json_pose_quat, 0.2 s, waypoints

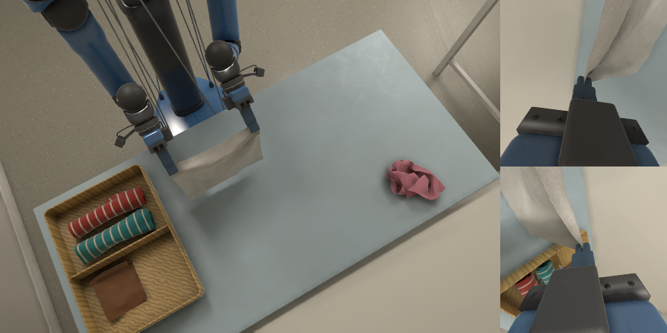R 517 -178 303, 81 -1 -59, 59 0 81, 2. L 519 83 302, 81 0 -59, -59 0 -81, 2. Base. Camera 932 -107 1318, -29 12 -95, 49 87 -4
{"right": {"position": [0.517, -0.178, 0.303], "rotation": [0.322, 0.633, 0.628, 0.318], "gripper": 0.002}, "left": {"position": [0.519, 0.083, 0.302], "rotation": [0.322, -0.629, 0.631, -0.321], "gripper": 0.002}, "base": [0.000, 0.000, 0.000]}

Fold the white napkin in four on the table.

{"right": {"position": [0.517, -0.178, 0.304], "gripper": 0.005}, "left": {"gripper": 0.003}}
